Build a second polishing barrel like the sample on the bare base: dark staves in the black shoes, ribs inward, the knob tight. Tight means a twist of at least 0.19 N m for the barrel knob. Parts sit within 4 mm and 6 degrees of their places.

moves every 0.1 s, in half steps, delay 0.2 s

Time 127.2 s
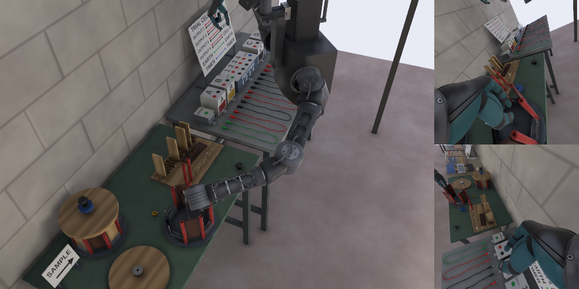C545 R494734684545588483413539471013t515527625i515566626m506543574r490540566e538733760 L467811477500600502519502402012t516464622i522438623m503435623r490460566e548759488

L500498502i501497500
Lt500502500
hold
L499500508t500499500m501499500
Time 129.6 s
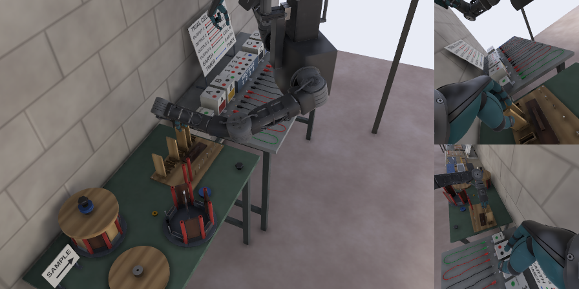C545 R494734684545588484413539471013t515527625i515566626m506543574r490540566e538733760 L439810591500600499456500410022t515472624i524435625m506435625r490460566e507763534

L495552507
L500540502
L500522498
hold
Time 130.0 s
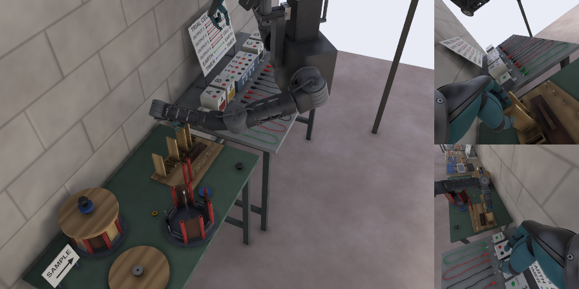C545 R494734684545588483413539471013t515527625i515566626m506543574r490540566e538733760 L436819596501600500455500411022t515472624i524435625m506435625r490460566e504764547

hold
hold
Lt500497501i498504499m499505498
Lt501490498i498505499
Lt501489498i499505499m499505498
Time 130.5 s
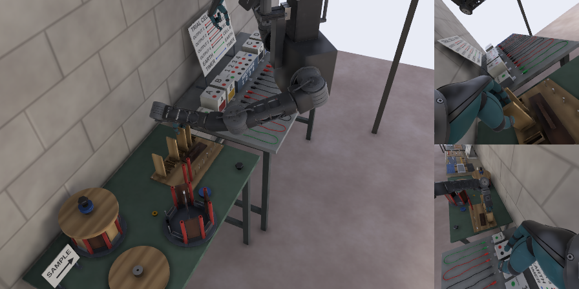C545 R494734684545588483413539471013t515527625i515566626m506543574r490540566e538733760 L436821596501600500455500411022t515472624i523435625m506435625r490460566e504765548

Lt501489497i500505499m499505498
Lt501491497i500505498m499505497
Lt501490496i499505498
Lt501489496i499505498m500505497
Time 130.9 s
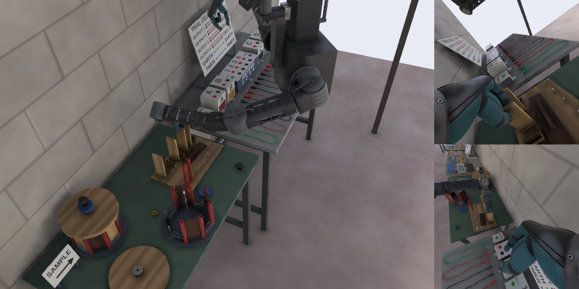C545 R494734684545588483413539471013t515527625i515566626m506543574r490540566e538733760 L436821596501600500455500411006t516462622i522441624m504441622r490460566e504765547

hold
Lt501491497
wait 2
L500472500
L500442500e497474482
L505412491500498502500e498466460
L513400476500494500500e507466440
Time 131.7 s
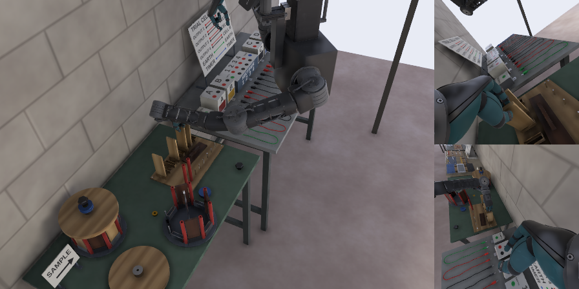C545 R494734684545588483413539471013t515527625i515566626m506543574r490540566e538733760 L436818596501600500455500411005t516461622i521441623m504441622r490460566e504765547

L535406446500484500500e522480402
L553424420500476500500
L568448397500466498500
L571464391502460498500
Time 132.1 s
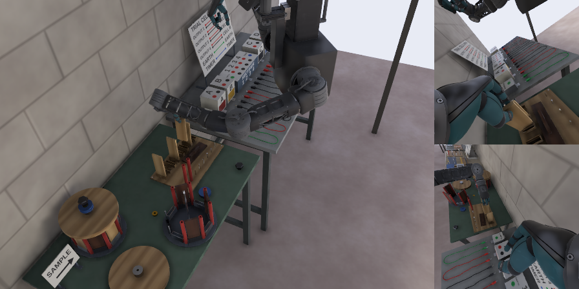C545 R494734684545588483413539471013t515527625i515566626m506543574r490540566e538733760 L439801592500600499459499409005t516461622i521441624m504442621r490460566e506759535

L566474385502454498500e599504372
L562476382502452498500e607494385
L555476377500448498500
L549474376500446500500
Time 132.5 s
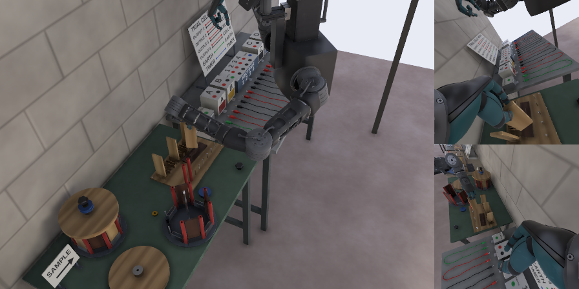C545 R494734684545588483413539471013t515527625i515566626m506543574r490540566e538733760 L454792567500600499490499401005t516461622i521441624m504442621r490460566e522760507

L542474375500444500500
L538474373502444500500
L534474372502444498500e605472454
L528474371500444498500e600464463
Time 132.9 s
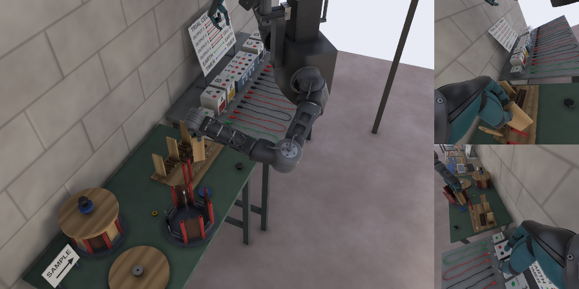C545 R494734684545588483413539471013t515527625i515566626m506543574r490540566e538733760 L464786542500600499528499404005t516461622i521441624m504442621r490460566e546758489

L521472370500446498500
L517472368500448500500
L509474367500452500500
L503476368498454500500
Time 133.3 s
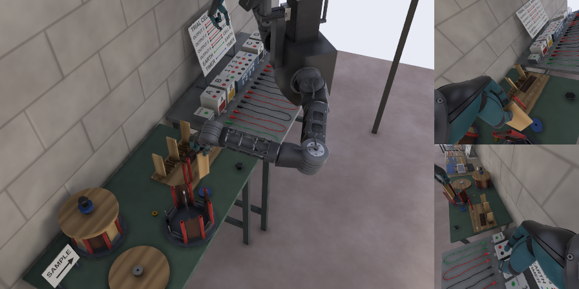C545 R494734684545588483413539471013t515527625i515566626m506543574r490540566e538734760 L470781515501600500562499422005t516461622i521441624m504442621r490460566e566751481

L497480371498460500500
L494486378498466500500
L494506404500476500500
L494522434500486500500
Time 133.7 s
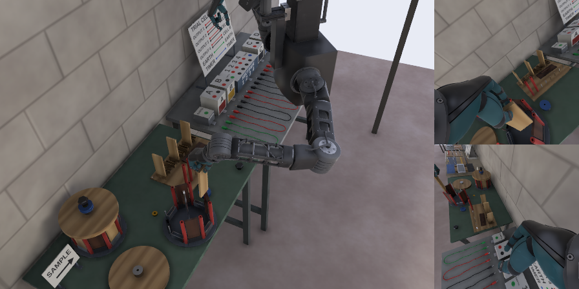C545 R494734684545588483413539471013t515527625i515566626m506543574r490540566e537734760 L471776489500600500583500445005t516461622i521441624m504442621r490460566e575748479

L497528468498494500500
L500524488
L500514500
L500508500
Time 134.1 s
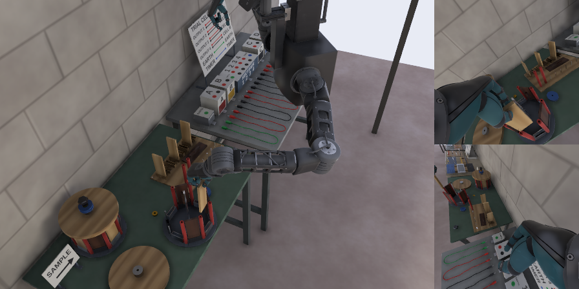C545 R494734684545588483413539471013t515527625i515566626m506543574r490540566e537734760 L470780477500600500588499453005t516461622i521441624m504442621r490460566e575749479

hold
hold
hold
L500502500503506495500
L500506502505512493500
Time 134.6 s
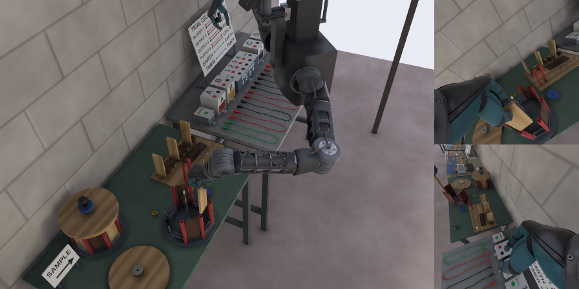C545 R494734684545588483413539471013t515527625i515566626m506543574r490540566e537734760 L470781477500600499588499452005t516461622i521441624m504442621r490460566e576749479

L498514502503512495500
L500522500e496500501
L506538499500502502500e512496498
L512552498501502508500e530498498
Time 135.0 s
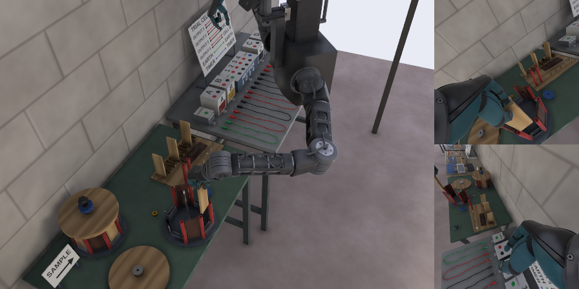C545 R494734684545588483413539471013t515527625i515566626m506543574r490540566e537734760 L470783477503600501585498447005t516461622i521441624m504442621r490460566e573750480

L518574499502502514500
L522588497500500516500
L524592497500500516500
L520582497500500516500
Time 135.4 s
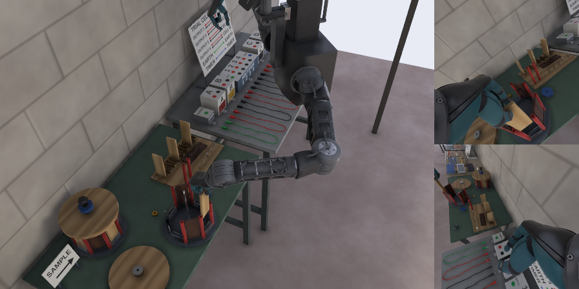C545 R494734684545588483413539471013t515527625i515566626m506543574r490540566e538733760 L472793477499600502584502446005t516461622i521441624m504442621r490460566e578750479

L514560498500500512500
L510540499499500508500
L504522499501500504500
L502512500
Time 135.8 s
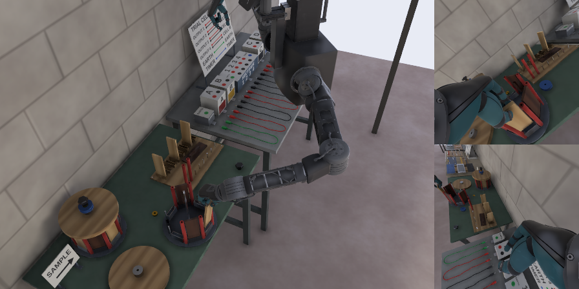C545 R494734684545588483413539471013t515527625i515566626m506543574r490540566e538733760 L475809476489599502583510446005t516461622i521441624m504442621r490460566e585751479

L500510500
L500512500
L500512500
L500508502
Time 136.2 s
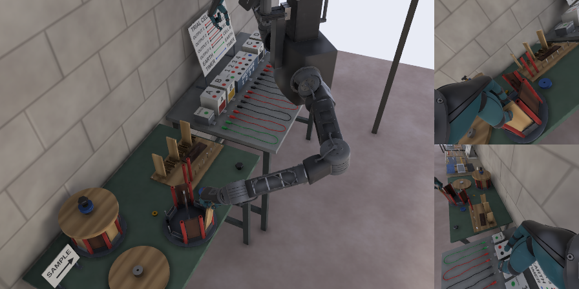C545 R494734684545588483413539471013t515527625i515566626m506543574r490540566e538733760 L476813476487599502583512446005t516461622i521441624m504442621r490460566e586751479

L501504504
L503502506
L498500502504500497500
L493500497505500493500
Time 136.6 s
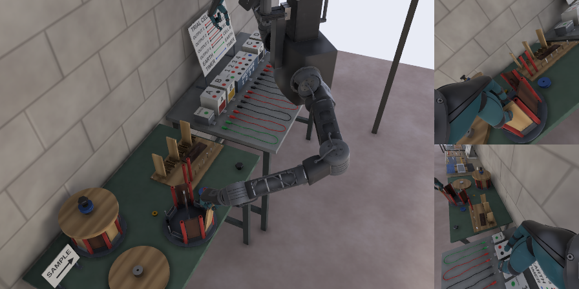C545 R494734684545588483413539471013t515527625i515566626m506543574r490540566e538733760 L476815476487599502583512446005t516461622i521441624m504442621r490460566e586752479

L481502495504500487500
L473508496501500482500
L470516502497500480500
L473520506493500481500
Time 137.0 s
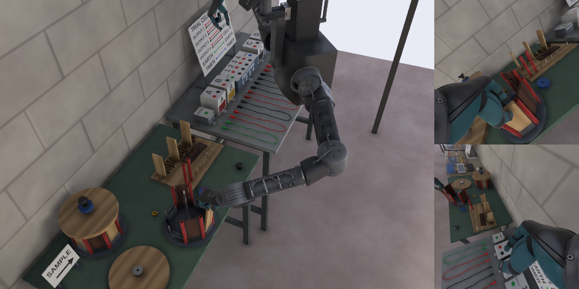C545 R494734684545588483413539471013t515527625i515566626m506543574r490540566e538733760 L476815477490599504583511446005t516461622i521441624m504442621r490460566e583753480

L482524505494500487500
L492522501
L500516500
L502506500
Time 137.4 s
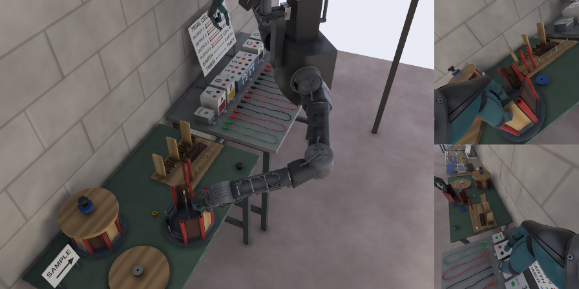C545 R494734684545588483413539471013t515527625i515566626m506543574r490540566e538733760 L470819477504600502584498446005t516461622i521441624m504442621r490460566e573758481

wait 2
Lt500493498i500504499m500503499
L500496500t500498499i500501499m500501499
L500476500t500501500i500499500m500499500
L498452502t500502500i500498500m500498500
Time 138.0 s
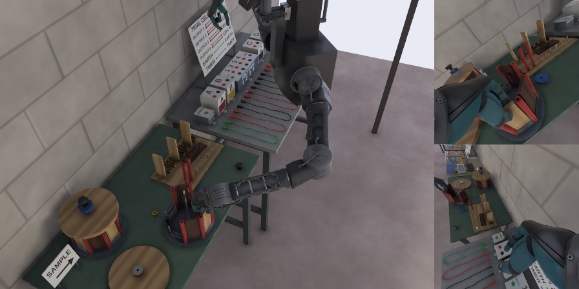C545 R494734684545588483413539471013t515527625i515566626m506543574r490540566e538733760 L470821477504600502584497446005t516461622i522441624m504442621r490460566e572758481

L495444519500504500500
L489452546500508500500
L484470581500518500500t500504500m501499501
L477482606500526502500t499506501i501498501m502498502e476500503
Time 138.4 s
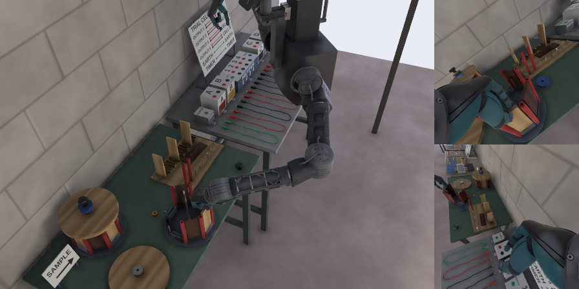C545 R494734684545588483413539471013t515527625i515566626m506543574r490540566e538733760 L470815477504600501584497446008t516463623i522439624m504441621r490460566e573756480

L473492619500532502500t499506501i502497501m502496503
L473496623500536500500t499504501i502497501
L474500625500540500500t500503501i501498501m501497502
L472500627500544502500t500502501
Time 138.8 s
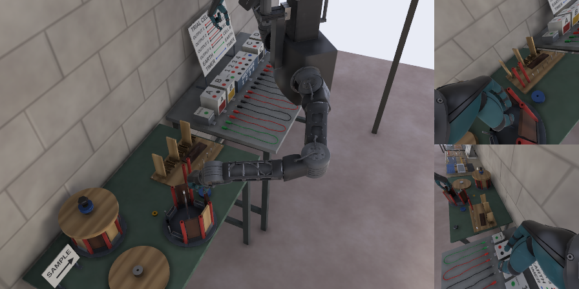C545 R494734684545588483413539471013t515527625i515566626m506543574r490540566e538733760 L466809494504600501576498435014t516468623i522438624m505439623r490460566e568756481

L472500625500546502500e425518527
L474498625500548502500e418518534
L474498625500550500500e417514540
L474500625500550500500
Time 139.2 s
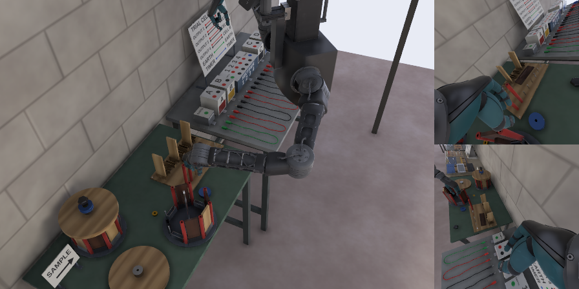C545 R494734684545588483413539471013t515527625i515566626m506543574r490540566e538733760 L460809523503600499550498414021t515472624i524435625m506435625r490460566e555761485

L472500625500550502500
L474498625502550502500
L474498625502548502500
L473498623500546502500e415498581
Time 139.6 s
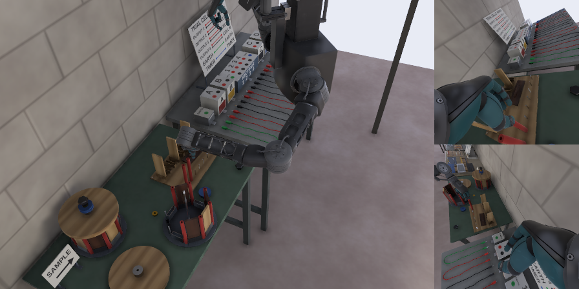C545 R494734684545588483413539471013t515527625i515566626m506543574r490540566e538733760 L454809548502600499517498402021t515472624i524435625m506435625r490460566e537764495

L471500623500544502500e416492591
L472498625500542502500
L474500627500540500500
L475502623500536500500
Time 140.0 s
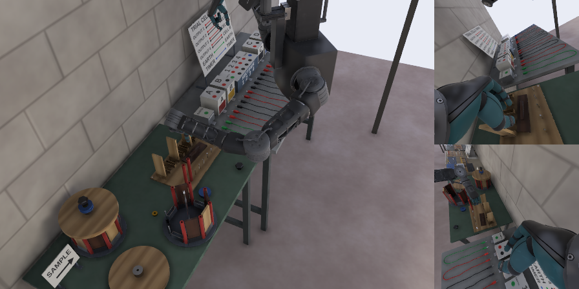C545 R494734684545588483413539471013t515527625i515566626m506543574r490540566e538733760 L449809571501600499488499401021t515472624i524435625m506435625r490460566e520765512

L478512610500528502500
L479520592500520502500
L486538559500512502500e482502569
L494550529e491508538
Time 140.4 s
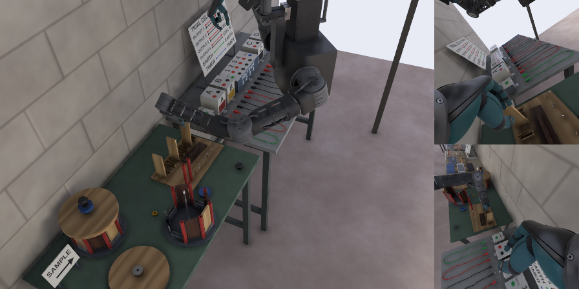C545 R494734684545588484413539471013t515527625i515566626m506543574r490540566e538733760 L443810599501600499459500409021t515472624i524435625m506435625r490460566e507764536

L499552506
L500540502500500500500
L498522500
hold
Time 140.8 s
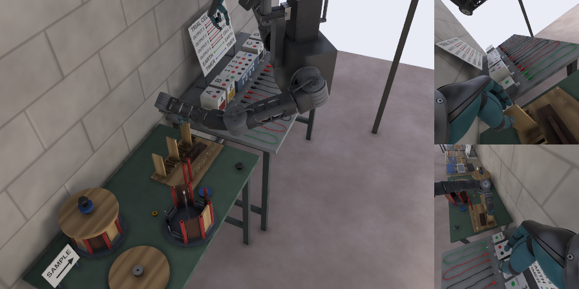C545 R494734684545588483413539471013t515527625i515566626m506543574r490540566e538733760 L441817607500600499454499411021t515472624i524435625m506435625r490460566e504765546

hold
L502500500
hold
hold
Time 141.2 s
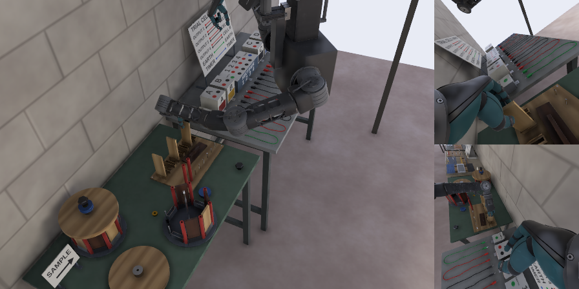C545 R494734684545588483413539471013t515527625i515566626m506543574r490540566e538733760 L441821607500600499454499411021t515472624i524435625m506435625r490460566e504766547

Lt500496500i498502500m499503500
Lt501488497i498505499m499505498
Lm499505498
Lt502489497i500505499m499505498
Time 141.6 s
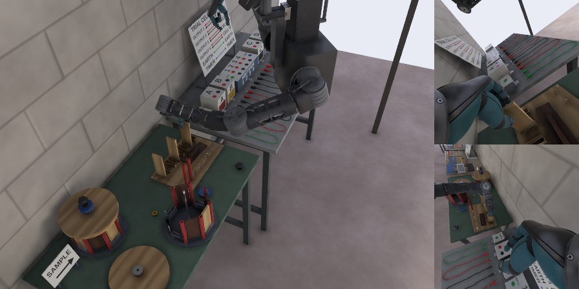C545 R494734684545588483413539471013t515527625i515566626m506543574r490540566e538733760 L441821607500600499454499411018t515470624i523436625m506437625r490460566e505766547

Lt501491497i500505498m499505497
Lt501490497i500505499
Lt501489496i499505498m499505498
Li499505498m500505497
hold
Lm500505498
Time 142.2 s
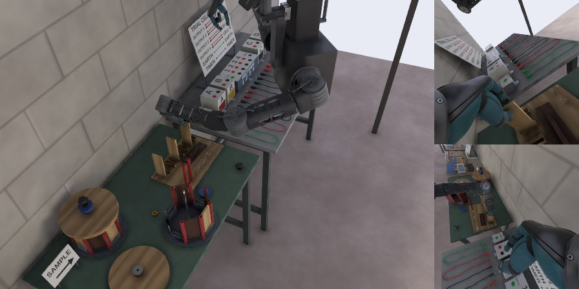C545 R494734684545588483413539471013t515527625i515566626m506543574r490540566e538733760 L441821607500600499454499411005t516461622i522441624m504441622r490460566e505766547

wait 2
L500472500
L500446498
L505424491500494500500
L513428476500486500500
L529436451500466500500e529492397
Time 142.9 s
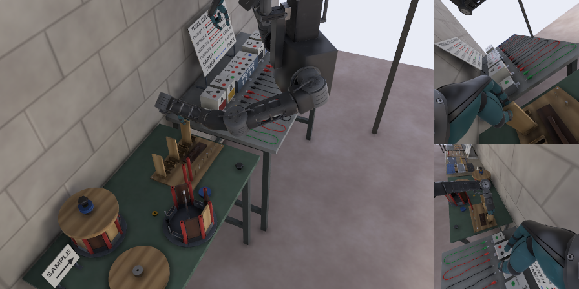C545 R494734684545588483413539471013t515527625i515566626m506543574r490540566e538733760 L441816607500600499454499411005t516461622i522441624m503441623r490460566e504764545

L544450429502450500500e553498363
L553462418502436500500
L551470420502432498500
L544474425504430497500
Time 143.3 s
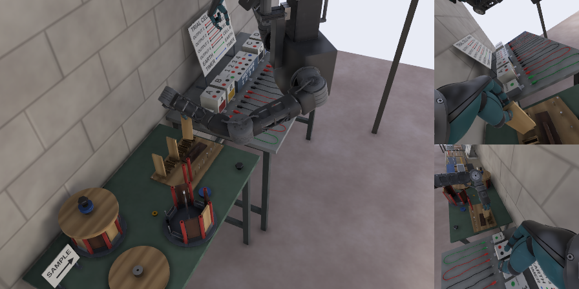C545 R494734684545588483413539471013t515527625i515566626m506543574r490540566e538733760 L446803598499600499474499403004t516460622i522441624m503441623r490460566e510762527

L536474428504428499500
L530476429502428500500
L526478431502430500500
L523478434502430500500
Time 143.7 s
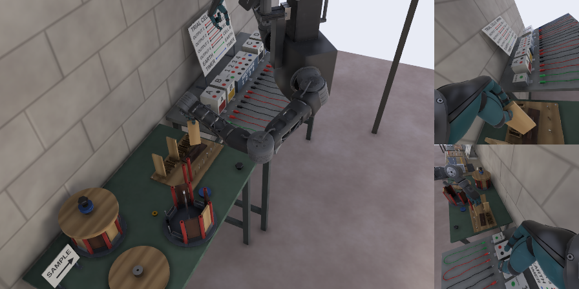C545 R494734684545588483413539471013t515527625i515566626m506543574r490540566e538733760 L455797582499600500523501403004t516460622i522441624m503441623r490460566e527762503

L521478434502428500500
L519478435502428500500e563474461
L515478435500428500500e554472468
L513478435500430500500
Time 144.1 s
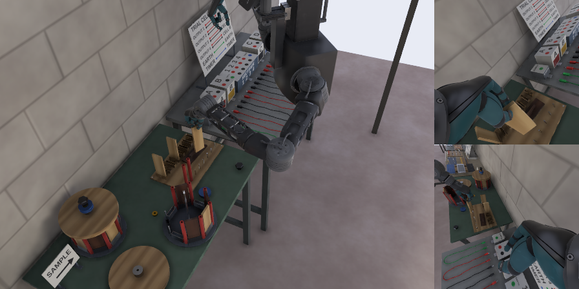C545 R494734684545588483413539471013t515527625i515566626m506543574r490540566e538733760 L461793569498600501567502426004t516460622i522441624m503441623r490460566e542758490

L511478434500430500500
L509478434500428500500
L506478432500428500500
L504478433500428500500
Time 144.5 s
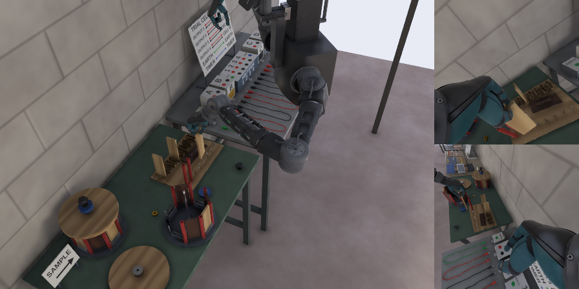C545 R494734684545588483413539471013t515527625i515566626m506543574r490540566e538733760 L463789557497600500592503462004t516460622i522441624m503442623r490460566e553754485

L504476429500428500500
L500476427500428500500
L495476426498428500500e488486502
L491476423498428500500
